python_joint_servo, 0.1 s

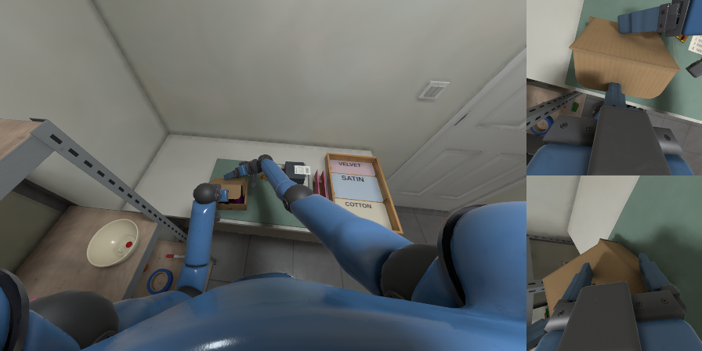R joints -14 42 28 57 -57 -39, 658 90 119, 17 77 -62, 50 -61 -62, 85. L joints -12 -1 115 -2 -88 4, 507 136 178, 44 -5 -90, -13 -99 0, 0. Torso joints 740. Base. Head -7 55. Camera 102 -9 896, 57 -7 -82, -12 -99 0
right.servo_j([-0.244, 0.731, 0.494, 0.993, -1.000, -0.683])
right.gripper.move(0.085)
left.servo_j([-0.203, -0.014, 2.012, -0.036, -1.544, 0.066])
left.gripper.move(0.000)
torso.move(0.740)
base.move(0.000, 0.000, 0.000)
head.move(-0.121, 0.959)

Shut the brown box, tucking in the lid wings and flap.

right.servo_j([-0.246, 0.697, 0.555, 0.977, -1.005, -0.641])
left.servo_j([-0.195, -0.024, 2.007, -0.021, -1.514, 0.044])
left.gripper.move(0.003)
head.move(-0.120, 0.959)
